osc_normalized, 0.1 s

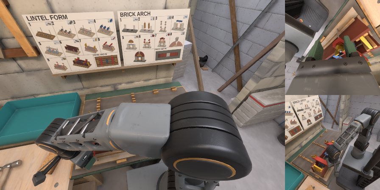R 213 337 196, 1 -1 -100, 64 77 0, 61. Base. Head -12 44. Camera 20 150 677, 70 -15 -69, -21 -98 0

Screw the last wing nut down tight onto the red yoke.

[0.065, -0.019, 0.001, 0.000, 0.000, 0.000, -0.30, 0.000, 0.000, 0.000, 0.000, 0.000]
